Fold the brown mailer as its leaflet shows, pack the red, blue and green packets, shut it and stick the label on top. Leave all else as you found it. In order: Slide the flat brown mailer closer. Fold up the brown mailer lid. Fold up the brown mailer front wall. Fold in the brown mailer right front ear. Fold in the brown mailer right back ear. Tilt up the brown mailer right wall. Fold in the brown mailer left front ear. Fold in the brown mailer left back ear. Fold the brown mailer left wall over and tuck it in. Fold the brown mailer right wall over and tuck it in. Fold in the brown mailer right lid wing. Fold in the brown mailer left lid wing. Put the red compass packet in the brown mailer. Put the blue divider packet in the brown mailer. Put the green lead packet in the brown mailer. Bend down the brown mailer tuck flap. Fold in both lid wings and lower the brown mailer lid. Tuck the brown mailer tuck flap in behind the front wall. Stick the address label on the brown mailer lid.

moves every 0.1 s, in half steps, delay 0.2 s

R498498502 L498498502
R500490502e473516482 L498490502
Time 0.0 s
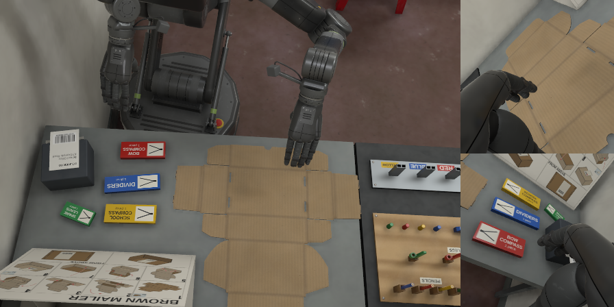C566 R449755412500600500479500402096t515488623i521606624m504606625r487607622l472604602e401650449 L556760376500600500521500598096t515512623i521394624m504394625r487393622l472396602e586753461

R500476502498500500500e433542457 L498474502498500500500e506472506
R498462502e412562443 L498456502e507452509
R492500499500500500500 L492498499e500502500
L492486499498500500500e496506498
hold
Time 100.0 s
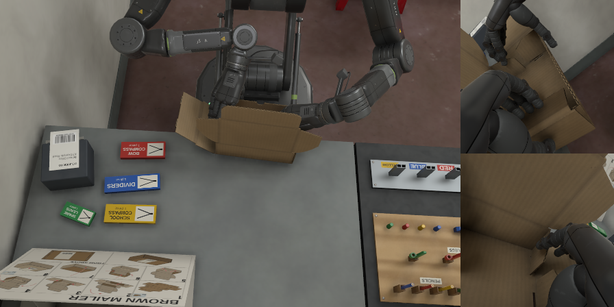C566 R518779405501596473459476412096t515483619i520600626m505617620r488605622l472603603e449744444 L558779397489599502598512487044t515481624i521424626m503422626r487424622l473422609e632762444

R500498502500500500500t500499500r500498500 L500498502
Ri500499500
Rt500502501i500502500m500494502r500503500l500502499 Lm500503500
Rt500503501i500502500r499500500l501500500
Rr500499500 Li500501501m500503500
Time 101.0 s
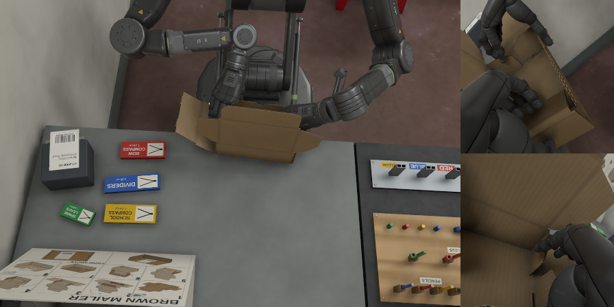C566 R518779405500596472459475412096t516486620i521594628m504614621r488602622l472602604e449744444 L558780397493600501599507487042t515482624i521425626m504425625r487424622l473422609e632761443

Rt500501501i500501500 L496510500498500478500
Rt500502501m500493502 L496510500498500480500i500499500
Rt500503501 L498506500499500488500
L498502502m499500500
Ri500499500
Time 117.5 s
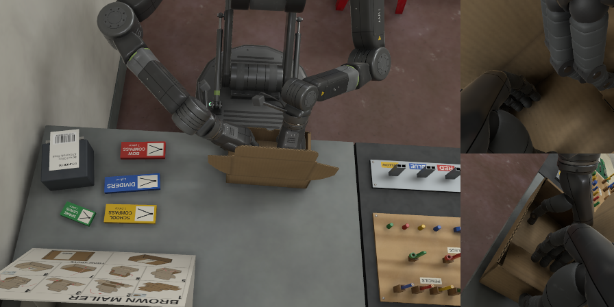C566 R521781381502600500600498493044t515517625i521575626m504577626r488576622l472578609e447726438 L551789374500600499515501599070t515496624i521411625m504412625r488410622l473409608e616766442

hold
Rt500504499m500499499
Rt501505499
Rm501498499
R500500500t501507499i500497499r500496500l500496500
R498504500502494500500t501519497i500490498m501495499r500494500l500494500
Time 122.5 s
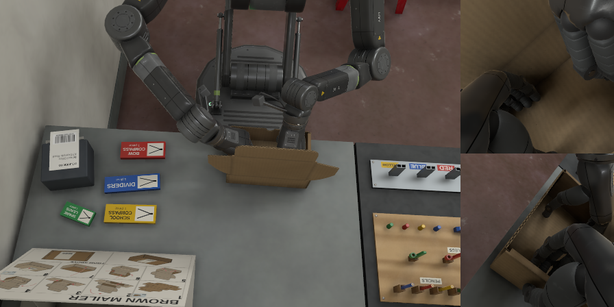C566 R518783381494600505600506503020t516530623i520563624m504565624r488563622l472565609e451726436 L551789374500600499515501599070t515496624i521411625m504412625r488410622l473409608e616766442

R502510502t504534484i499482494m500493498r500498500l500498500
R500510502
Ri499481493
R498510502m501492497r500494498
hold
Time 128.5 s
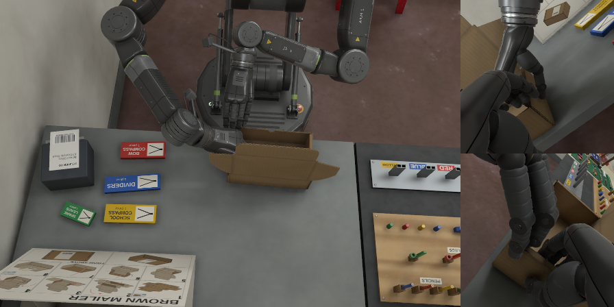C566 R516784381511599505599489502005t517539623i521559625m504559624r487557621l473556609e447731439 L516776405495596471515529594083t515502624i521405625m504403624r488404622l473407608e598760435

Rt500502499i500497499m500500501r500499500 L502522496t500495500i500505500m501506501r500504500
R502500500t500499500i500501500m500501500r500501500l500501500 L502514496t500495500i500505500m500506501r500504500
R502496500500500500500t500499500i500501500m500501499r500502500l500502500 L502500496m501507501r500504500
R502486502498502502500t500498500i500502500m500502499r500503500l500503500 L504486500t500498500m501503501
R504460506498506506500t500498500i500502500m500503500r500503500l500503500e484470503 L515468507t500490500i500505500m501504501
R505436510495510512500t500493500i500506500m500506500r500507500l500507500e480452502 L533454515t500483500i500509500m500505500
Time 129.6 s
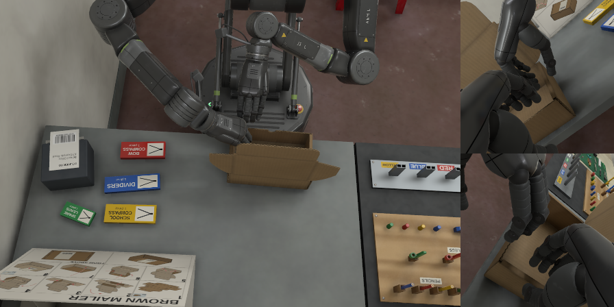C566 R516769383503600502600498493026t516528624i521568625m504568625r487568621l473567609e442720440 L528768406496597478516523596065t515491625i521412625m504411625r488410622l473409609e606758433

R464492499521530492500 L567502405520500498500e555470490
R464498499523530492500t500499500 L563504405518500497500
R464498501523530492500 L559510412516500497500
R464498499523532492500 L543532433512500497500
R464498499523532490500 L523558456506498498500
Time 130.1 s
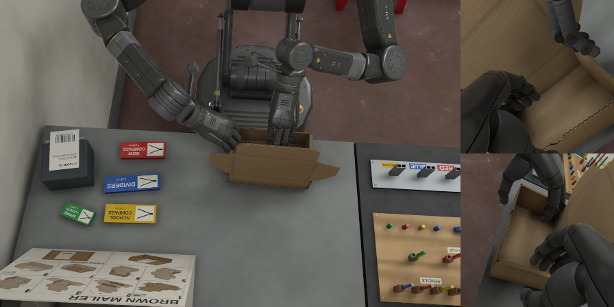C566 R509764383508598516595497469032t515524625i521570625m504570625r487571621l473573609e437718444 L546768385499600494516506599070t515495624i521411625m504411625r488410622l473409609e621752432

R462498499523530490500 L510578477
R462498499521530490500 L503580492500500500500
R466498493519530489500e487500515 L500566500
R469496484519530487500e491500511 L500548502
R474494476517532483500e496506506 L502532502
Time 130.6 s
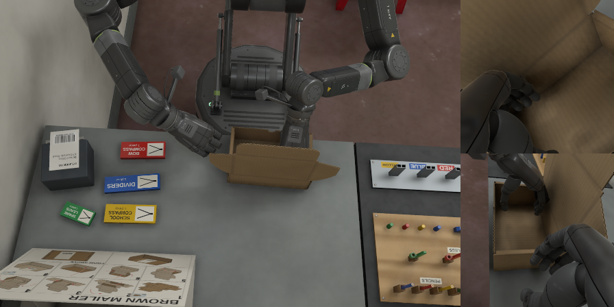C566 R500764383524592532582499443032t515523624i521570625m504570625r487571621l473573609e432720449 L552783374500600501516499599070t515495624i521410625m504411625r488410622l473409609e624755435

R478496470513532481500 L502522502
R477494466513532481500 L502522502
R477496466513530481500 Lm500499501
R478496466514530479500 Li501499500
R478496466513532481500 L504522504m500498501
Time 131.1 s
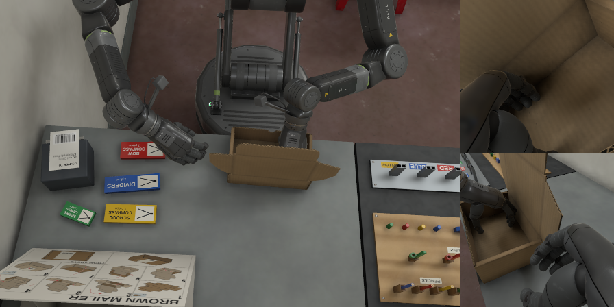C566 R493762377546581535562498422032t515523624i521570625m504570625r487571621l473573609e431721451 L552789374500600500516500599070t515496624i520411625m504412625r488410622l473409609e624758437

R478494466513532481500
R483494465511532481500 Lm500497501
R495498456509532481500
R510500445507534481500e513508489 Lm500496501
R521500437505534482500
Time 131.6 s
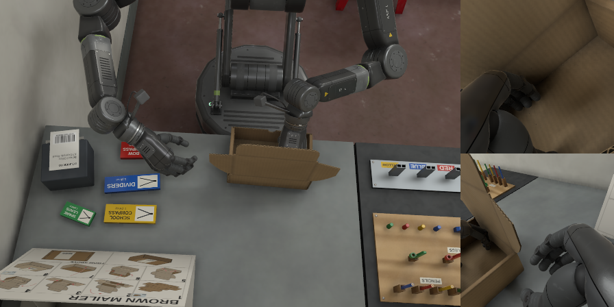C566 R488761368569567527537499407032t515523624i521570625m504570625r487571621l473573609e431725452 L552789374500600499516501599070t515496624i521411625m504412625r488410622l473409609e624758437

R525498438503534484500
R522500452501526488500
R515500467501518492500 Lm501495501
R505500484 Lm501495502
Lm501494502
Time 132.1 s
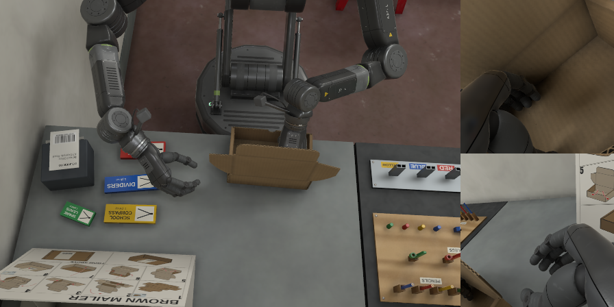C566 R493760352584554508510500400032t515523624i521570625m504570625r487571621l473573609e435728448 L552789374500600499516501599070t515496624i521411625m504412625r488410622l473409609e624758437

Lt501498500
Lt501498501
R506498500500502500500 Lm501493502
R520500498500504498500
R536500497500506498500
R550500504500508496500 Lm500492502
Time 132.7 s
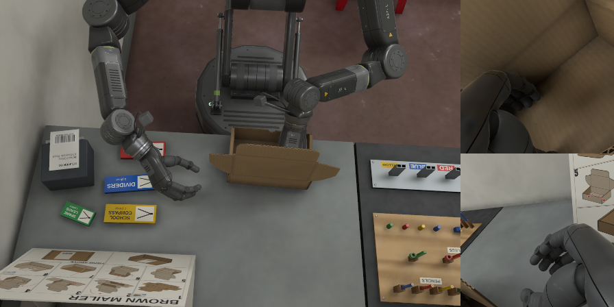C566 R493760350585553505506500400032t515523624i521570625m504570625r487571621l473573609e436728448 L552789374500600499516501599070t515496624i521410625m504412625r488410622l473409609e624758437

R553498512500510496500 Lt500498500
R538500529
R521498544500502498500e470482526 Li499502500m500497501
R518500552 Lt500494500i499505500m499500500
R528498548 Lt500493500m500501500
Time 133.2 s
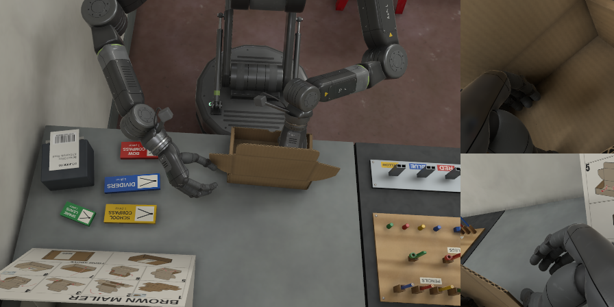C566 R504760353586550499499500400032t515523624i521570625m504570625r487571621l473573609e434728449 L552789374500600499516501599070t515496625i521410625m504412625r488410622l473409609e624758437

R543498539500500500500 Lt501494500i500502500
R554498528t501496501 Lt501496500i500499500m501500500
R559498513t503495501
R560498501t503495502 Lt501497500i500498500
R553500492t503495501 Lt501498500m501500500
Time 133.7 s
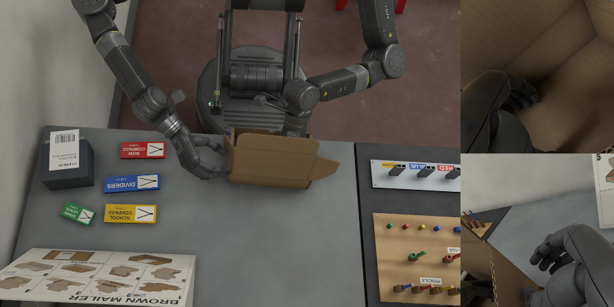C566 R512760364587550498498500400029t513527623i521570625m504570625r487571621l473573609e429722453 L552789374500600499516501599068t514496624i521414625m503412625r488410622l473409609e624758437

R539500491t503497501
R504500494 Li500498500
R468500502
R435500507t502501500
R423500508t501503500e467522544 Lt500499500
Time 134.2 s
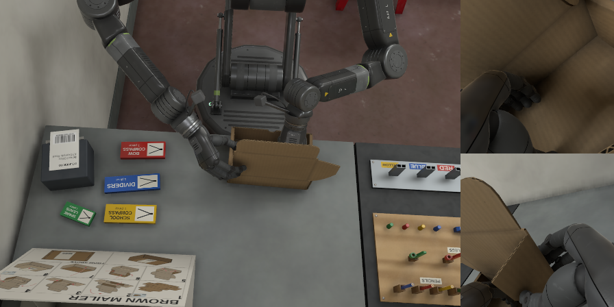C566 R522760363587550499499500400035t515521625i521571625m504571625r487571621l473573609e433719448 L552789374499600499516501599068t515496624i521414625m504412625r488410622l473409609e624758437

R433500505t500503499 Lm500499500
R456498503t499502499 Li500497500
R480500500t498501499 Lm500499501
hold
R502500498
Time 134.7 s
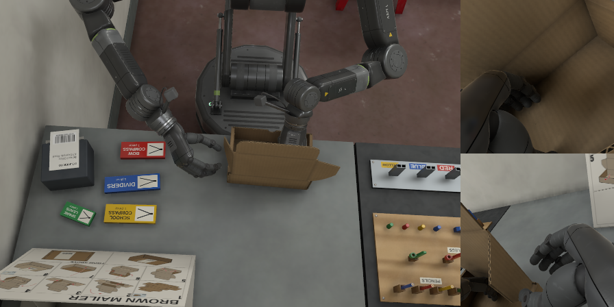C566 R505760365587550499499500400033t517523625i521571625m504571625r487571621l473573609e427724457 L552789374499600499516501599068t515496624i521414625m504412625r488410622l473409609e624758437

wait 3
R502500500
hold
R502502500
hold
R502500498
R502498498
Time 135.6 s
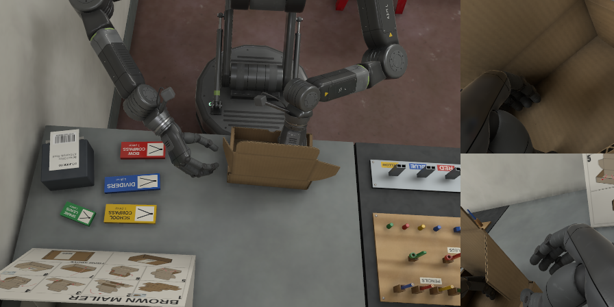C566 R504761365587550499499500400033t515523624i521571625m504571625r487571621l473573609e426725457 L552789374499600499516501599068t515496624i521414625m504412625r488410622l473409609e624758437

R500498504502498504500t500494500i500506500m500506500r500507500l500506500 L504518504t501489501i500505500m500507500r500511500l500510501
R493498515503492510500t500488500i500512500m500512500r500512500l500512500 L504512504t502475499i500513500m501510500
R486498531507486517500t500484500i500516500m500517500r500515500l500516500 L502498504t503461494i500520498m501514499
R483498545510482523500t500486500i500513500m500513500r500513500l500512499 L502478504t503458491i500522497m500514498r500504500l500503499
R492496556510482531500m500508500 L502448504t503469489i499523495m500515497r500508500l500507500e499476482
R509494561507484535500l500502499 L502416502t501482493i499517496m500515498r500508500l500508500e498462476
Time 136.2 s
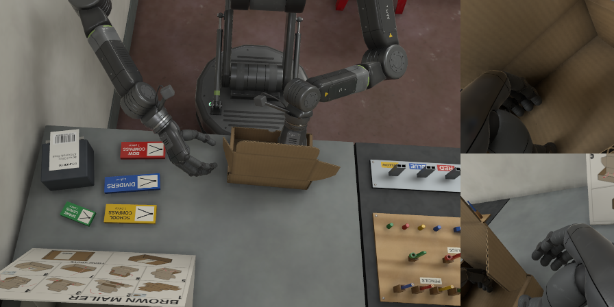C566 R503761368583555505504503400054t515513624i521582625m504582625r487582621l472585609e425722458 L552789374500600500516500599040t516477623i521422625m504421625r488420622l473419610e623758436

R524498560505488537500t500499500 L512410505500500502500t497523508i500492503m500500502e506462478
R521500538502494524500 L512444505m500495503
R511502515 L510482503502500502500
hold
hold
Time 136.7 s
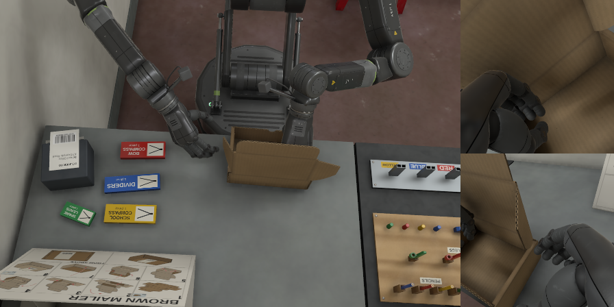C566 R503762382564575517513511401070t515504624i521589625m504589625r487590621l473588609e423709460 L553773375499600501516499599019t515467623i520434625m504432624r488428622l473427609e625751432

hold
R512496523499498512500 L515474507500500504500
R525496544498496524500 L533454513499500510500
R536496553498494532500 L569456519500500520500
R546502552497494538500 L598474526504500528500
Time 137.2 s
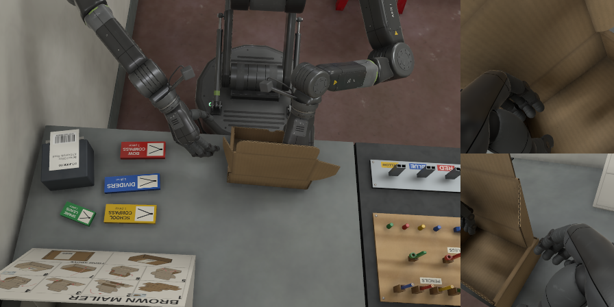C566 R504762384562577518513512402070t515504624i521589625m504589625r487590621l473588609e423708460 L554771375498600502516499599032t515476624i521430625m504430625r488429622l473427609e626750432

R564504533495498540500 L609484520505500535500
R577504512491502537500e568462427 L602486508507500537500
R587504495487506537500e589462414 L593490491507500537500
R589506487487508537500e607466412 L584492476507500539500
R586508476487508535500e621474417 L577492470507500539500
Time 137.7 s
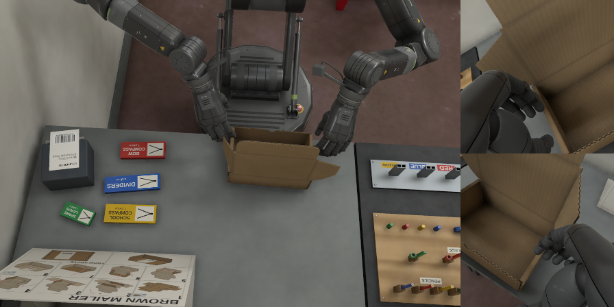C566 R517763393534593515512512401070t515504624i521589625m504589625r487590621l473588609e431698451 L575764379473596504516500599032t515476624i521430625m504430625r488429622l473427609e648752446

R579512466487510533500e626484427 L573492465507500539500
R556524448490512527500e613500444 L552494448507502539500
R535540436493512519500e591518459 L530494428507502539500
R514562447495508510500e558538472 L507496412507502539500
R501578466e534554480 L493496405505502538500
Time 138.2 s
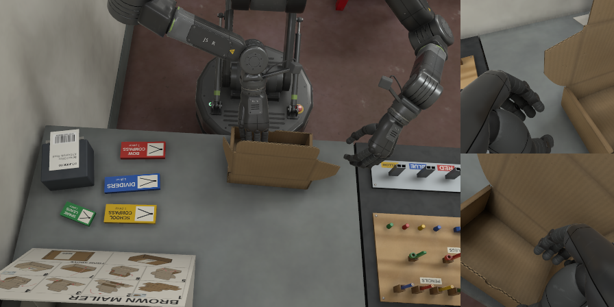C566 R536767384504600503501503400070t515504624i521589625m504589625r487590621l473588609e461692431 L594762370441580510517500599032t515476624i521430625m504430625r488429622l473427609e657752456

R495578486e519552487 L477496406505500537500
R496570498 L466498417506498533500
R498552502 L464500441504496522500
R498538504 L472500468501496512500
R498522502 L485498487500496504500
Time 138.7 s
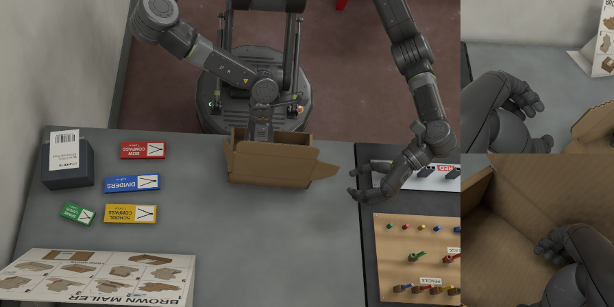C566 R538786376500600501498501400070t515504624i521589625m504589625r487590621l473588609e471704426 L591760346418555515518500598032t515476624i521430625m504430625r488429622l473427609e639751439

R500518504
R498520504i500501500
hold
hold
Ri500502500m500502501
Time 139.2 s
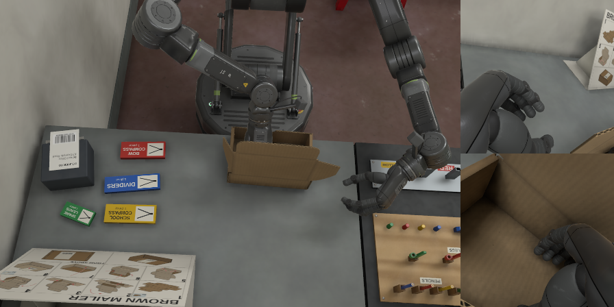C566 R538789375500600499497499400070t514504624i521588625m504588625r487590621l473588609e471707426 L588760342415550514516500599032t515476624i521430625m504430625r488429622l473427609e634750436

Rt501501501
Rm501503501
L496498500
Rt502502500 L482498503
Rt502502500m501504501 L465498505
Ri500499500 L455498513
L456498523
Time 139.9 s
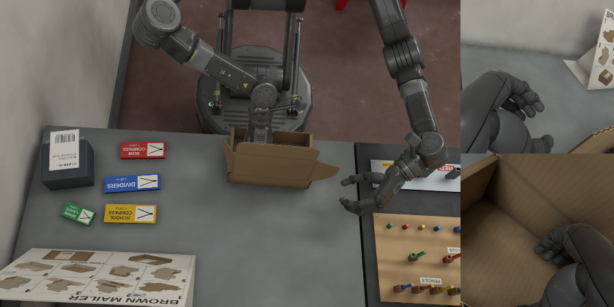C566 R538789375500600499497499400070t514503624i521590625m504588625r487590621l473588609e471707426 L585760342415550514516500599032t515476624i521430625m504430625r488429622l473427609e634750436

Rm501505502 L473500538
Rt502503501 L490498549
Rm501506502 L492498554e537526541
L480498553
R498520506t502503500 L464498547t502503500
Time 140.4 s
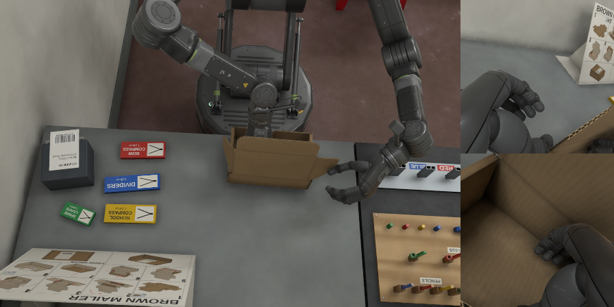C566 R538789375500600499497499400070t515503624i521589625m504588625r487590621l473588609e471707426 L579760349415550514516500599031t514475624i521430625m504430625r488429622l473427609e636756441

Rt502503500m501507501 L453498537t503505500
L444498524t504506501
L441498512
L448498502t503505501
Rt502503500m500507501 L464500497t503503501
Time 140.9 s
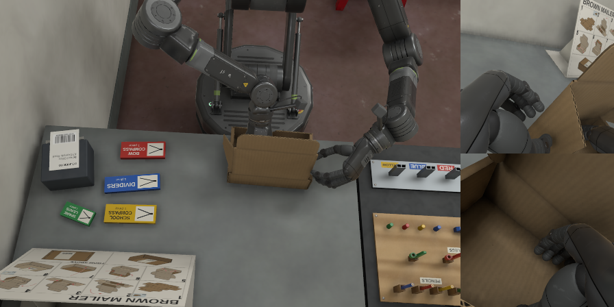C566 R538789375500600499497499400070t515504624i521589625m504588625r487590621l473588609e471707426 L570760360415550514516500599030t514475623i521430625m504430625r488429622l473427609e640761448

L496500496
Rm500508501 L533498494t502500500
L565498495
L579500494t500497500
L567500493t500497500
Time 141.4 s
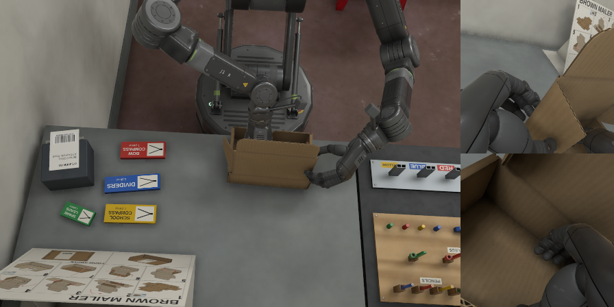C566 R538789375500600499497499400070t515504624i521589625m504589625r487590621l473589609e471707426 L568760360415550514516500599037t517481625i521429625m504429625r488429622l473427609e638762447

Rt503503501 L542500495t499498500
Rm501508501 L520498498t498498500
L506500498
R498520504
hold
